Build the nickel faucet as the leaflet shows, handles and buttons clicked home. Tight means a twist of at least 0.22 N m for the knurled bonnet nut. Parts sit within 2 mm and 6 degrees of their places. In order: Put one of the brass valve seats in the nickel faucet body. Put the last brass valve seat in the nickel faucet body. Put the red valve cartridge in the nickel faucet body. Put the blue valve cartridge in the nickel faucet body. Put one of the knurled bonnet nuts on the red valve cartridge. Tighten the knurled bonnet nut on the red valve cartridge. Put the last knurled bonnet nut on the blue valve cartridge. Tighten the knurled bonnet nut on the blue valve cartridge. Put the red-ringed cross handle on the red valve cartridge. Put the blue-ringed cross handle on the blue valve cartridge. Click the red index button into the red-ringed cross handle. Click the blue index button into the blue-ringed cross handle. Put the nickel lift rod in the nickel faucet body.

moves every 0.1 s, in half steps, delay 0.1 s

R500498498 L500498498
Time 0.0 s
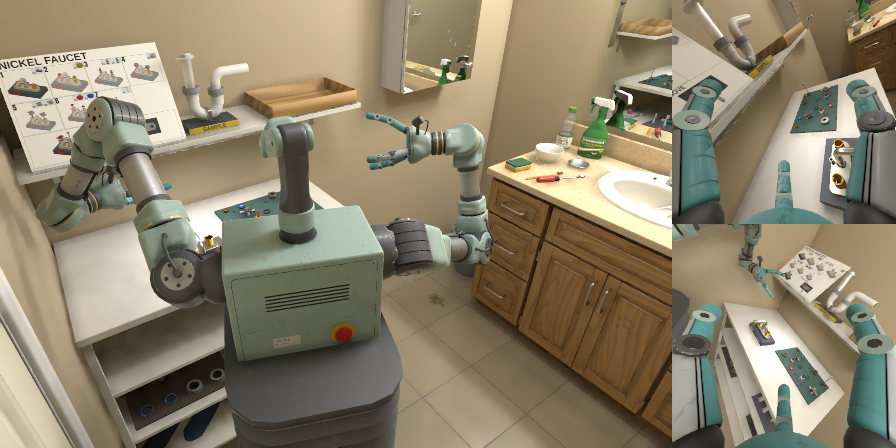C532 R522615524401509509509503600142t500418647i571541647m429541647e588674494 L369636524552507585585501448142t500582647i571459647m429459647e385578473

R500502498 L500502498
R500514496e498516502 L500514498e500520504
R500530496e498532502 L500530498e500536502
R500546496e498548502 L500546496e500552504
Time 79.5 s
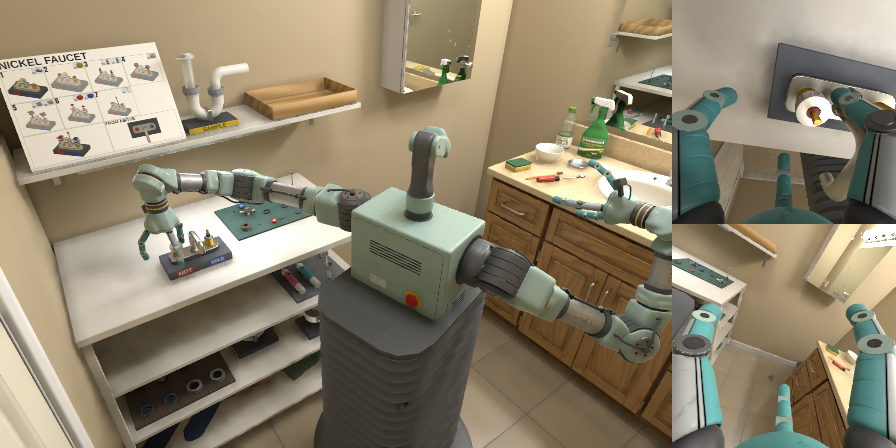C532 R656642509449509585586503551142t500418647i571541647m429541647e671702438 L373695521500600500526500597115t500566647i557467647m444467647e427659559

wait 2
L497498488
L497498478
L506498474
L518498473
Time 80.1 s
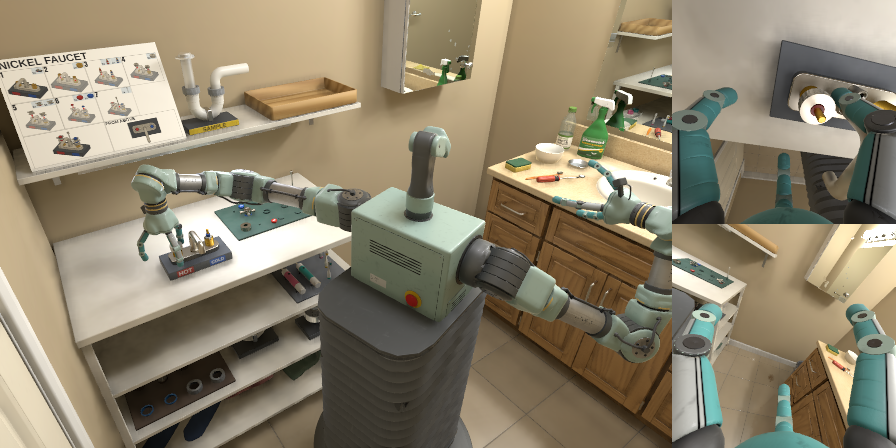C532 R656642509449509585586503551142t500418647i571541647m429541647e671702438 L373695520500600500526500597116t500567647i557467647m444467647e426659558

L524498468t500496501
Re500500498 L520498465t500494501e495510490
L508498463t500492501
L498498462t500491501
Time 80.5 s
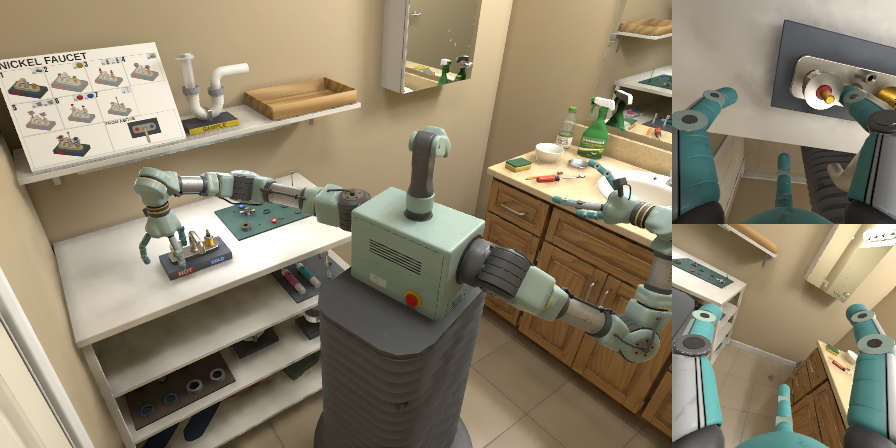C532 R656642509449509585586503551142t500418647i571541647m429541647e671702438 L376695516500600500526500597118t500571646i557467647m444467647e426660557

L484498467
L474498474t500493501
L467500484
L464500494t500498500
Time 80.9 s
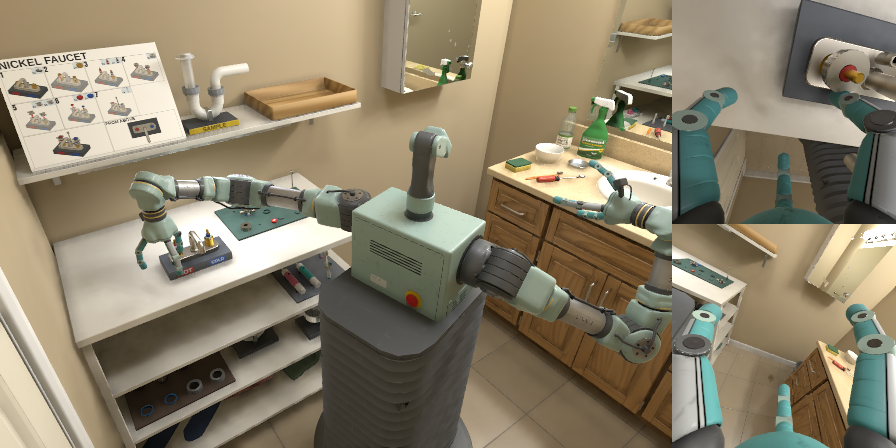C532 R656642509449509585586503551142t500418647i571541647m429541647e671702438 L375695510500600500527500596113t500563647i557467647m444467647e424660552

L464500506t500502500
L467498514t500504500
L473498522t500506499
L482498527t500507499
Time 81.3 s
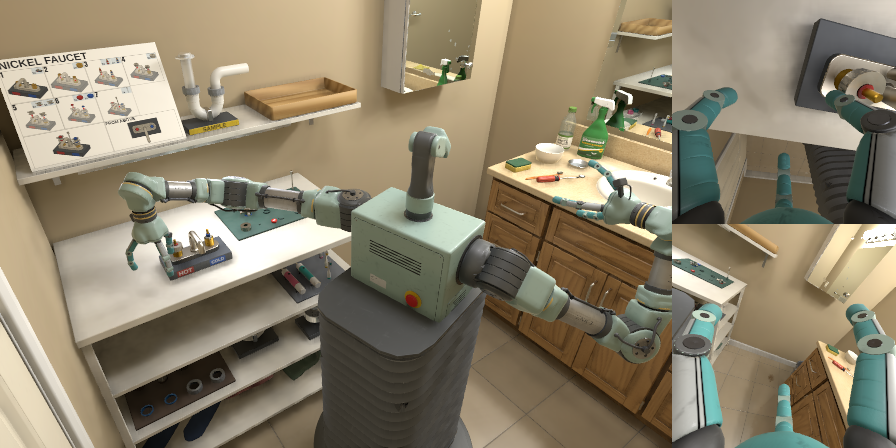C532 R656642509449509585586503551142t500418647i571541647m429541647e671702438 L368695510500600500526500597111t500560647i557467647m444467647e422659547

L492500533t500508499
L504498534t500510499
L518498531t500512498
L530498526t500513498
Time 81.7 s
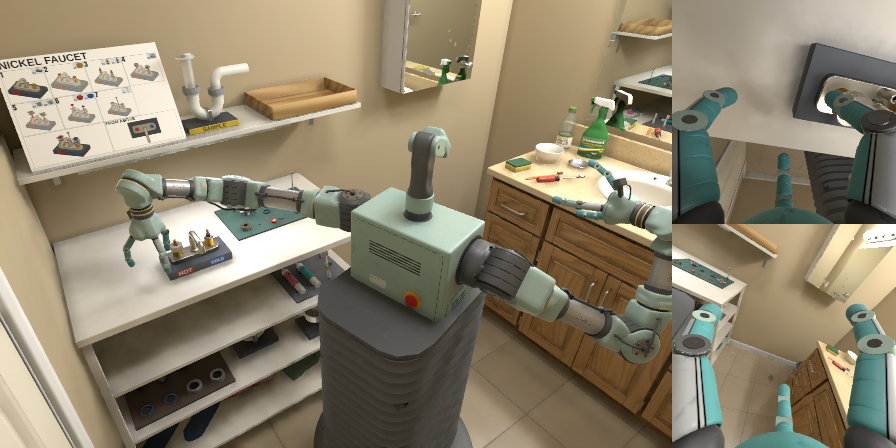C532 R656642509449509585586503551142t500418647i571541647m429541647e671702438 L365695514500600500525500597110t500559647i557467647m444467647e423658548

L539498516t500512498
L544494503
L542496491t500501500
L533498482t500498501
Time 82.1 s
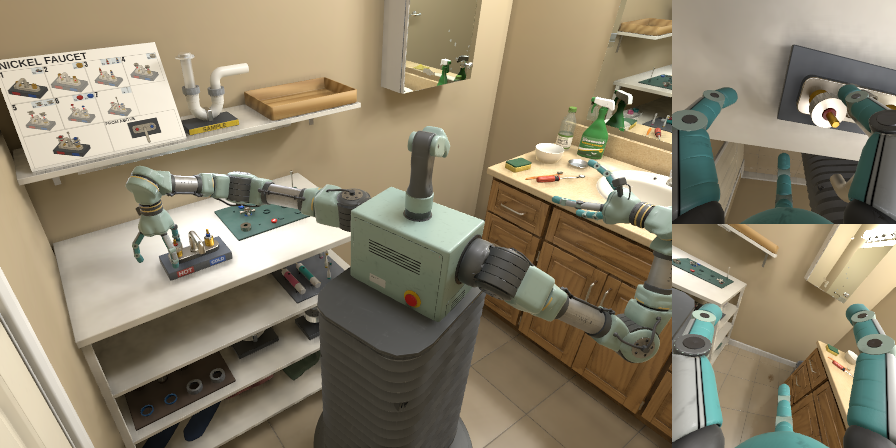C532 R656642509449509585586503551142t500418647i571541647m429541647e671702438 L370695519500600500525500597120t500573645i557467647m444467647e425659556

L524500474t500495501
L516500469t500493501
L506498468t500493501
L496498466t500492501
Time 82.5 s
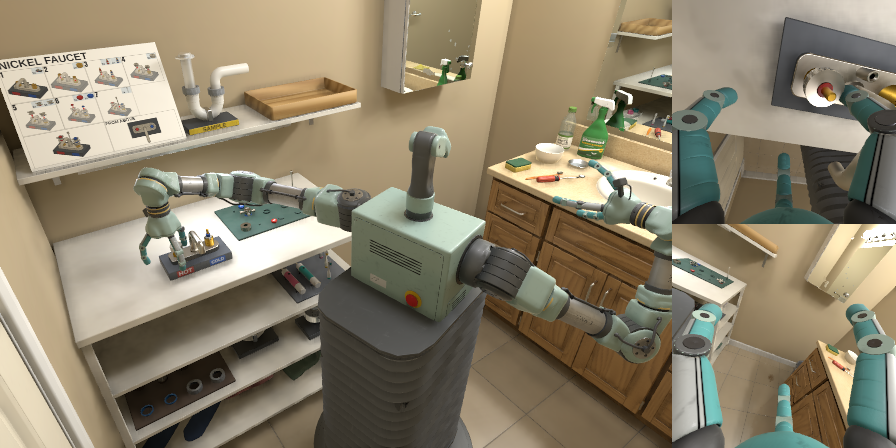C532 R656642509449509585586503551142t500418647i571541647m429541647e671702438 L376695515500600500526500597119t500571646i557467647m444467647e426660557

L484498467t500492501
L474498474t500492501
L467498482t500494501
L462500494
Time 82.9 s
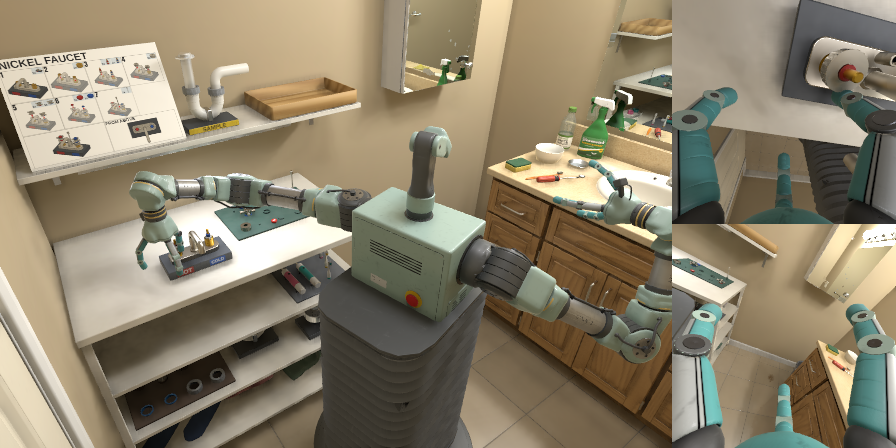C532 R656642509449509585586503551142t500418647i571541647m429541647e671702438 L375695510500600500527500596114t500565646i557467647m444467647e424660552

L460500507
L465500516t500501500
L471498522t500503500
L482498527t500505500
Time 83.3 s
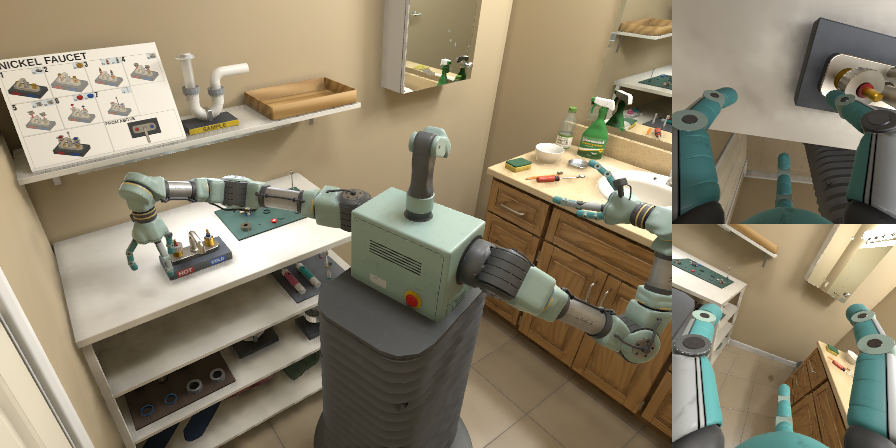C532 R656642509449509585586503551142t500418647i571541647m429541647e671702438 L368695510500600500526500597111t500559647i557467647m444467647e422659547

L492498533t500507499
L502498534t500509499
L516498531t500511499
L528498526t500513498
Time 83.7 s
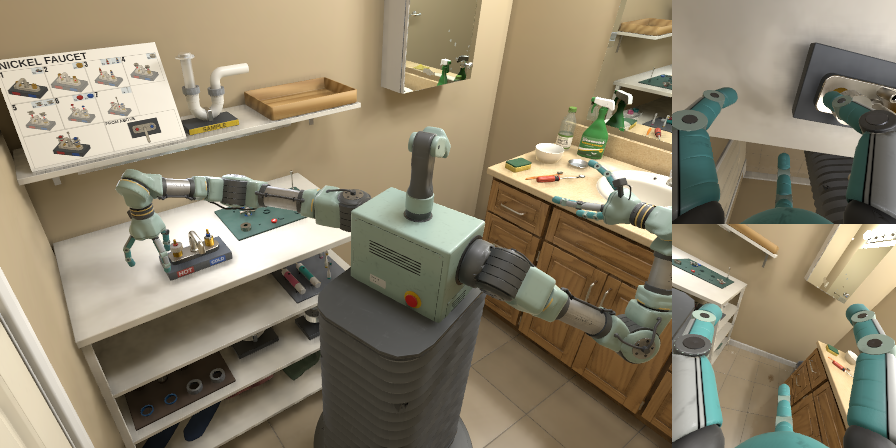C532 R656642509449509585586503551142t500418647i571541647m429541647e671702438 L366695514500600500525500597109t500557648i557467647m444467647e423658548

L539498516t500513498
L546496503t500509498
L544494491
L535496482t500498500
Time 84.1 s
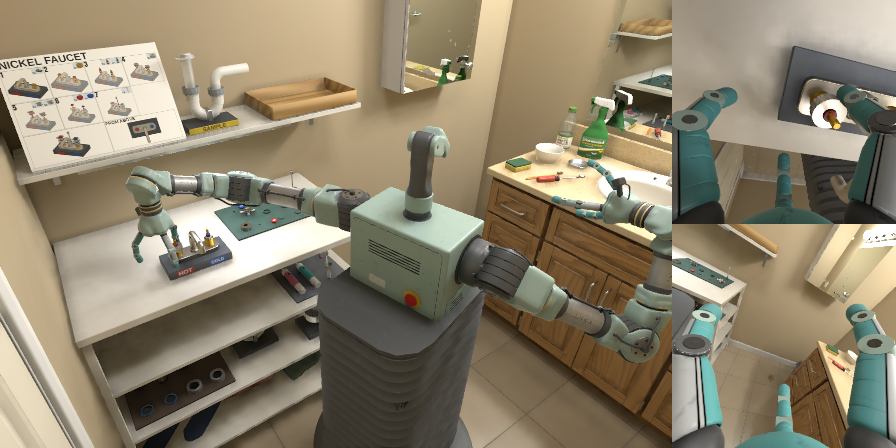C532 R656642509449509585586503551142t500418647i571541647m429541647e671702438 L371695519500600500525500597120t500573645i557467647m444467647e425659556

L524500474t500496501
L516500469t500494501
Re500500498 L506500466t500493502e491508481
L496498466t500493501
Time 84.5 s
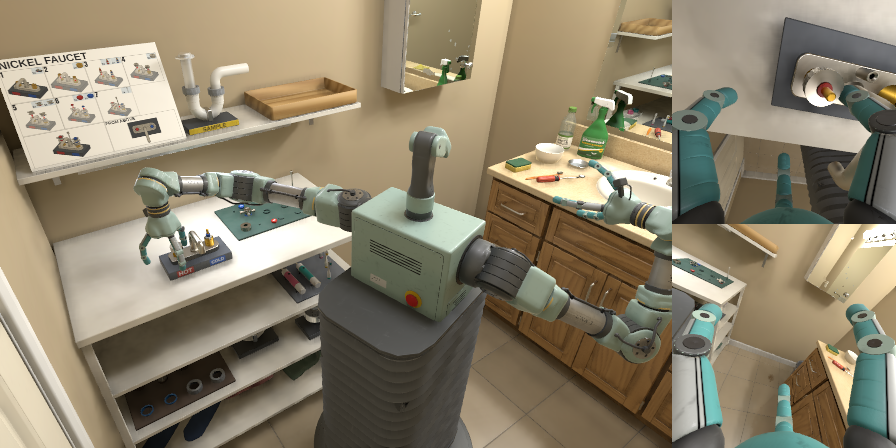C532 R656642509449509585586503551142t500418647i571541647m429541647e671702438 L376695515500600500526500597119t500571645i557467647m444467647e426659557

L486498469t500492501
L474498474t500492501
L467500484
L462500494
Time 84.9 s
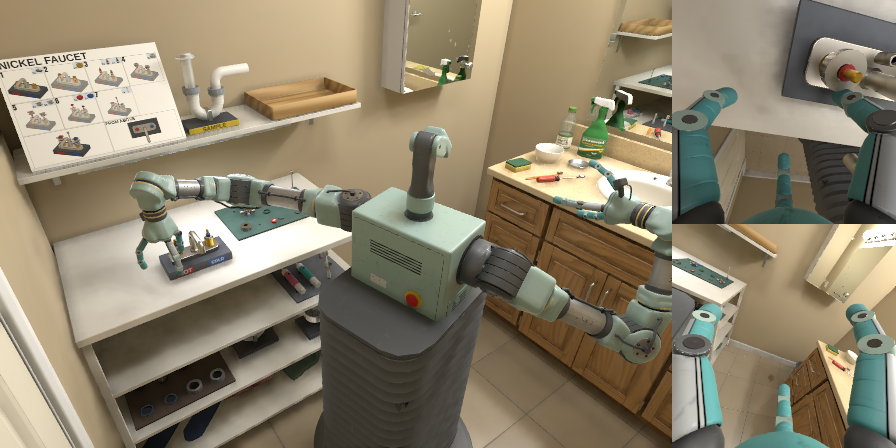C532 R656642509449509585586503551142t500418647i571541647m429541647e671702438 L375695510500600500527500596114t500565646i557467647m444467647e424660552

L460500507
L463500514t500501500
L471500524t500503500
L480498529t500505500
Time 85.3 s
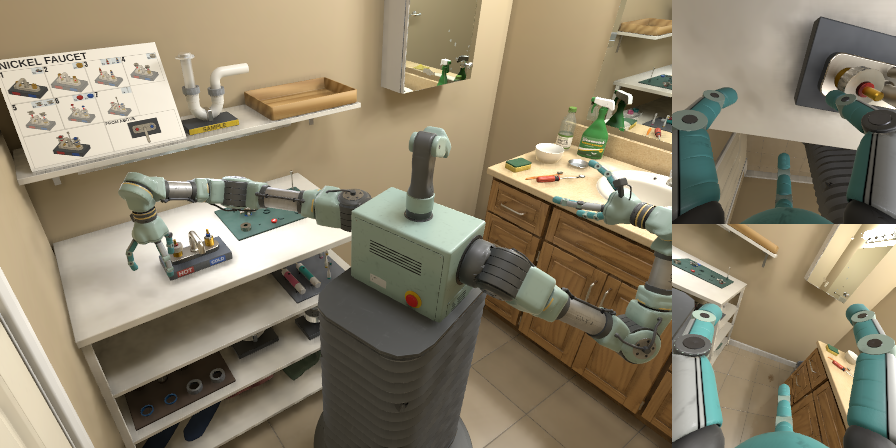C532 R656642509449509585586503551142t500418647i571541647m429541647e671702438 L369695509500600500526500597111t500560647i557467647m444467647e422659547

L492498533t500507500
L504498534t500509499
L518498531t500510499
L528498526t500513498
